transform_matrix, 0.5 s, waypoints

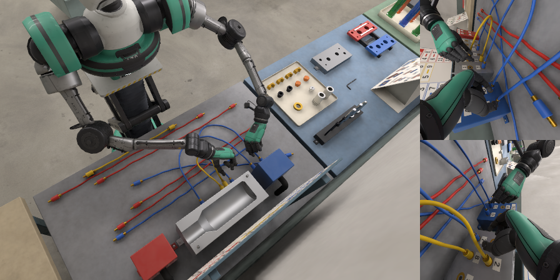R 569 118 110, 64 -1 -77, 2 100 0, 14, tips 15 26 124, 15 68 126, 6 43 74, -10 40 66, -22 39 59. L 568 290 76, 63 4 -78, -7 100 0, 15, tips 16 -26 124, 15 -68 125, 6 -44 74, -10 -40 66, -21 -39 60. Base. Camera 752 -238 1068, -31 35 -89, 60 79 10
right matrix: -0.769 0.018 0.639 0.569 0.012 1.000 -0.014 0.118 -0.639 -0.003 -0.769 0.110; gripper: 0.014; thumb: 0.015 0.026 0.124; index: 0.015 0.068 0.126; middle: 0.006 0.043 0.074; ring: -0.010 0.040 0.066; little: -0.022 0.039 0.059
left matrix: -0.774 -0.065 0.629 0.568 -0.050 0.998 0.041 0.290 -0.631 0.000 -0.776 0.076; gripper: 0.015; thumb: 0.016 -0.026 0.124; index: 0.015 -0.068 0.125; middle: 0.006 -0.044 0.074; ring: -0.010 -0.040 0.066; little: -0.021 -0.039 0.060
base: 0.000 0.000 0.000

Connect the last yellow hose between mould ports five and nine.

right matrix: -0.675 0.541 0.501 0.443 0.391 0.839 -0.380 -0.038 -0.626 -0.060 -0.777 0.123; thumb: 0.016 0.026 0.124; middle: 0.006 0.044 0.073; little: -0.021 0.040 0.059
left matrix: -0.631 -0.568 0.528 0.443 -0.429 0.823 0.372 0.208 -0.646 0.008 -0.763 0.130; gripper: 0.014; thumb: 0.016 -0.025 0.124; index: 0.015 -0.067 0.125; middle: 0.006 -0.043 0.074; little: -0.021 -0.039 0.059
